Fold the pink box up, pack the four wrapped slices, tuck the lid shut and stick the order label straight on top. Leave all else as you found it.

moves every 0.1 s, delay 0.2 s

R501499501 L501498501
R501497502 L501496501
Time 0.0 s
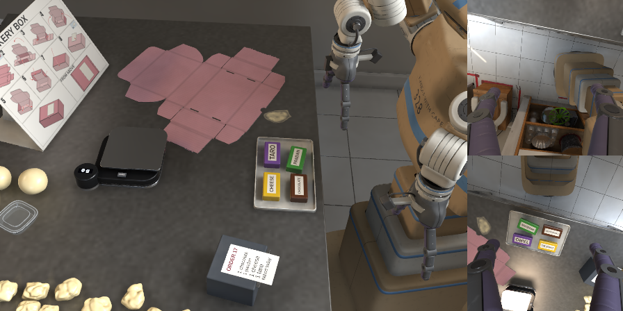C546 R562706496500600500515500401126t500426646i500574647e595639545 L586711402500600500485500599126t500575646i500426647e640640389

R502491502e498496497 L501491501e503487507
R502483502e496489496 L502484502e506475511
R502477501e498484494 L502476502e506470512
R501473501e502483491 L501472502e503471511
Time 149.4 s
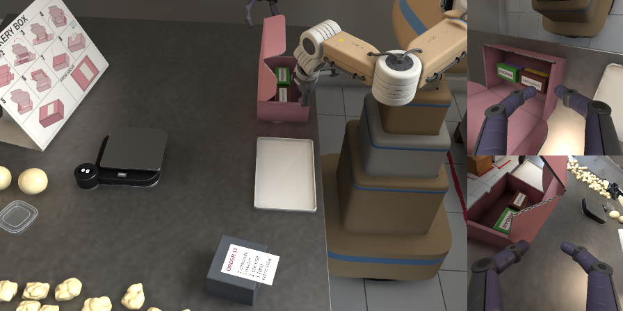C546 R524736622485554417410457488045t500468646i500530647e588687699 L550742547502587550515549414028t500523646i500479646e590674478

R502491498505487513500 L459480493513489491500
R503490498506487512500 L457481506512490491500t500503500i500496500
R503489498506488512500 L456481512512489491500e462485555
R503490495505489511500 L466483521509491494500e472490548
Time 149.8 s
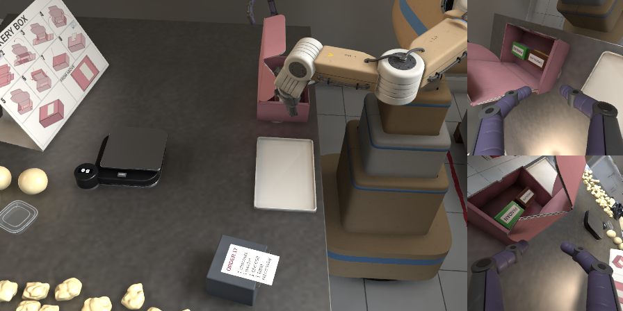C546 R525732621489558420424443469045t500468646i500530647e585681696 L536735537504574567536561430041t500529646i500472647e587672481

R503491490504490510500 L484489536
R503494489503492508500 L497496537501498500500
L502498520
R502498499
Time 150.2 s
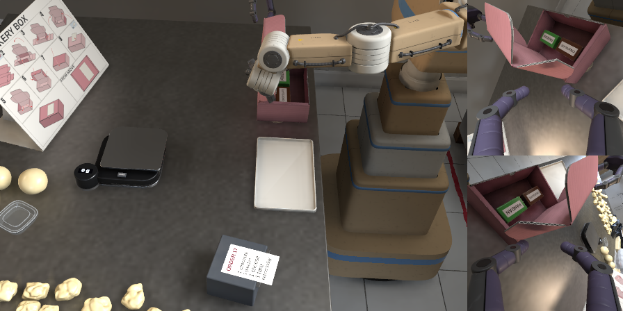C546 R525728617493564423443434451045t500468646i500530647e583674692 L521728549503564576549566443045t500531646i500469647e576670499

hold
hold
hold
hold
L504499501
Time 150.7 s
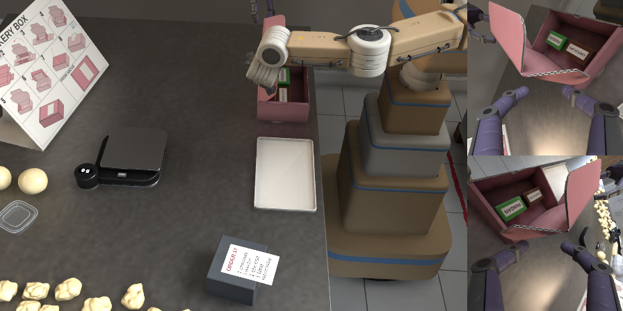C546 R525728617493564423445434450045t500468646i500530647e582674692 L521728552502564577549566443045t500531646i500469647e576670498

R502499501
hold
hold
R505499497501505495500 L506499504499495495500
R507498493501509489500 L509498508499491489500
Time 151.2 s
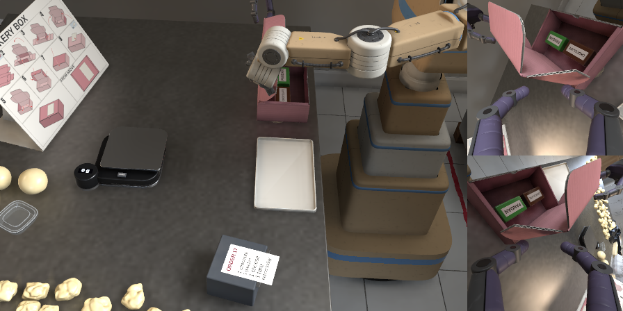C546 R525728617493564423445434450045t500468646i500530647e582674692 L521728552502564577549566443045t500531646i500469647e576670498

R509497490500511487500 L510498509499490487500e502502498
R508497488500511487500 L510497512499490487500
R507498486500510489500 L510497515498490489500
R506498485501508491500 L508497516498492492500
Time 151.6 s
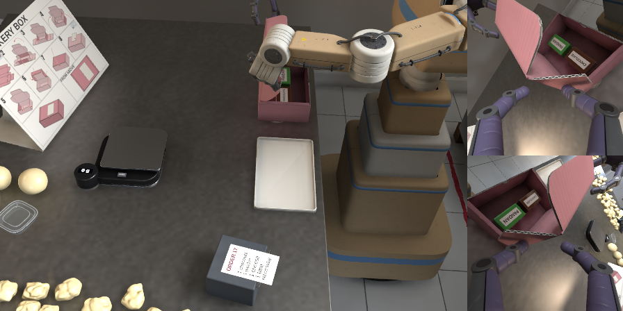C546 R527728614493566425429444458046t500468646i500530647e582675691 L523728554502565576565556449046t500532646i500469647e577672496

R505497489 L506497511499495495500t500498500
Rt500502500
L502498503t500497500
Rt500503500 Lt500496500
